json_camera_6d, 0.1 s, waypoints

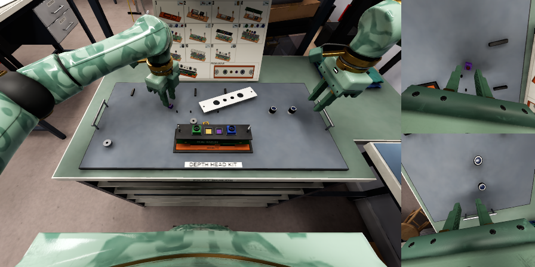R 341 -93 455, -2 53 85, 1 -85 53, 33. L -111 -120 544, 0 53 85, 45 -76 47, 30. Base. Head 0 58. Camera 452, 0 -53 -85
{"right": {"position": [0.341, -0.093, 0.455], "rotation": [-1.000, -0.015, -0.012, 0.006, -0.849, 0.528], "gripper": 0.033}, "left": {"position": [-0.111, -0.120, 0.544], "rotation": [-0.895, -0.381, 0.232, 0.446, -0.760, 0.473], "gripper": 0.030}, "base": [0.000, 0.000, 0.000], "head": [0.000, 1.013]}

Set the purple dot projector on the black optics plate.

{"right": {"position": [0.358, -0.096, 0.460], "rotation": [-1.000, -0.011, -0.008, 0.005, -0.850, 0.527], "gripper": 0.033}, "left": {"position": [-0.112, -0.120, 0.545], "rotation": [-0.897, -0.378, 0.231, 0.443, -0.762, 0.472], "gripper": 0.030}, "base": [-0.001, 0.000, 0.000], "head": [-0.002, 1.010]}
